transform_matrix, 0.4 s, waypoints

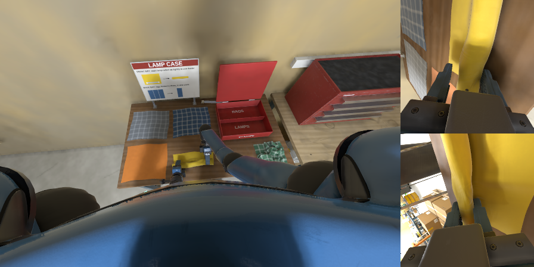R 329 -79 30, -71 0 -71, 71 0 -71, 24. L 318 112 35, 69 0 -73, -73 0 -69, 53. Base. Head -6 63. Camera 93 -6 920, 45 -5 -89, -10 -99 0
right matrix: -0.003 0.705 -0.709 0.329 1.000 0.002 -0.002 -0.079 0.000 -0.709 -0.705 0.030; gripper: 0.024
left matrix: 0.000 -0.727 0.686 0.318 -1.000 0.001 0.000 0.112 -0.001 -0.686 -0.727 0.035; gripper: 0.053
base: 0.000 0.000 0.000
head: -0.102 1.098

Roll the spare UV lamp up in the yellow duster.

right matrix: -0.003 0.705 -0.709 0.330 1.000 0.003 -0.001 -0.079 0.002 -0.709 -0.705 0.030; gripper: 0.019
left matrix: -0.003 -0.705 0.709 0.323 -1.000 0.001 -0.004 0.112 0.002 -0.709 -0.705 0.029; gripper: 0.043
